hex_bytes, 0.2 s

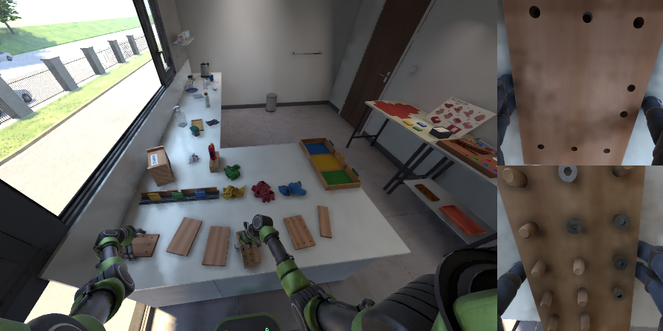R -2 945 352, 0 100 0, 96 0 28, 102, tips 0 -60 145, 12 59 147, -12 59 147. L -617 959 369, 0 100 0, -2 0 100, 126, tips 0 73 146, 12 -71 147, -12 -71 147. Base. Head -6 43. Camera 1796, 0 69 73, 100 0 0

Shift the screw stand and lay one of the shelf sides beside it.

80080080080080080041980081A8008007E77FF8007E77FF8008008008008008000CE8007E880380081B80380081B803800800800800800
